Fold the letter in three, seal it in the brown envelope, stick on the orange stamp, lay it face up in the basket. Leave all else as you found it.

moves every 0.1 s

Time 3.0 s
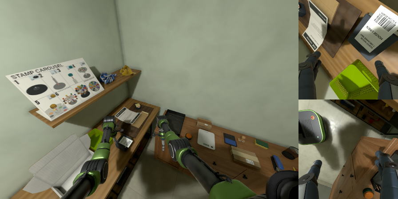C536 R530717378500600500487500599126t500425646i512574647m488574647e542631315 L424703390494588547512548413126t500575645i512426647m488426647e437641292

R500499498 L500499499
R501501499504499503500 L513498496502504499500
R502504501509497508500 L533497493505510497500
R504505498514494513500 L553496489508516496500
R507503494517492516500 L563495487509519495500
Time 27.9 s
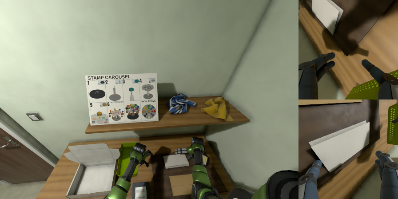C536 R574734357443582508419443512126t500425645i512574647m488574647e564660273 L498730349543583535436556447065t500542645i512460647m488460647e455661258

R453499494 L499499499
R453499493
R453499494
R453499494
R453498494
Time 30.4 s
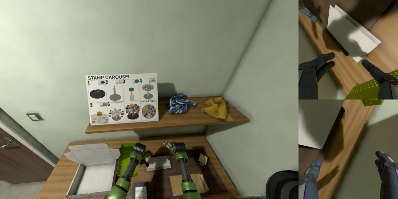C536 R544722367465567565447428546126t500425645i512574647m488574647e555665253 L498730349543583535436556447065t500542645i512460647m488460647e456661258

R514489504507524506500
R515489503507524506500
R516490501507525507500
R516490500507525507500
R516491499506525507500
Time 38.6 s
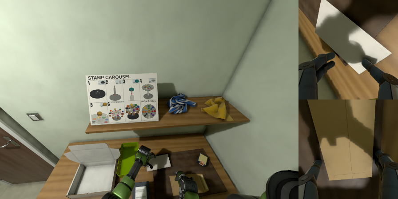C536 R558745308500600499508499400126t500426645i512572647m488572647e551659211 L505740349543583536436556447065t500541645i512460647m488460647e460659263

Rt500513501i500489500m500489500
Rt500504501i500501500m500501500
Rt500505502i500498501m500498501
Rt500511503i500492502m500492502
Rt500513503i500488503m500488503
R500500499499500500500
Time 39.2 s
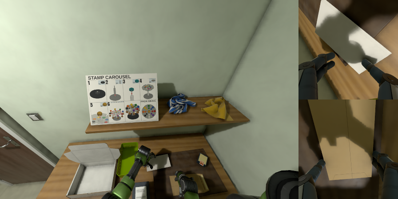C536 R558745308500600499508499400113t500435646i512565647m488565647e552659211 L505740349543583536436556447065t500541645i512460647m488460647e460659263

Rt500514502i500488502m500488502
hold
hold
hold
R497500501500495500500
R494500505500488500500
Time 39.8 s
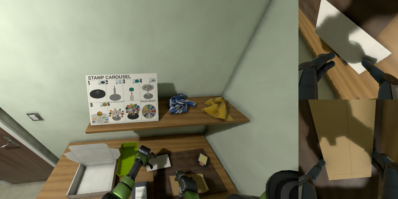C536 R558745309500600498510498401113t500435646i512565647m488565647e552659211 L505740349543583536436556447065t500541645i512460647m488460647e460659263

R490500509500481500500
R489500512500476500500
R490500513500474500500
R491501512500474500500
R493501512501474501500
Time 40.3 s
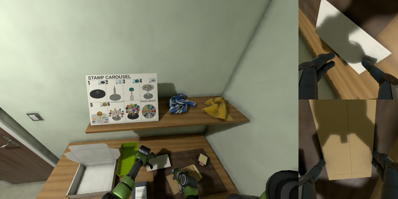C536 R554745313501600498540498408112t500435646i512565647m488565647e552661216 L505740349543583536436556447065t500541645i512460647m488460647e460659263

R494501511501474501500
R496501511500473501500
R497500511500473500500
R499500511500473500500
R500500511500473500500
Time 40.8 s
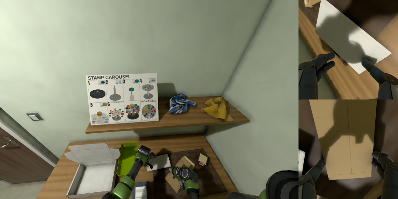C536 R553745317501600499569498428113t500435646i512565647m488565647e551663223 L505740349543583536436556447065t500541645i512460647m488460647e460659263

R502500511500473500500
R503500511500473500500
R505501511500473500500
R506501511500473500500
R507500512500474500500
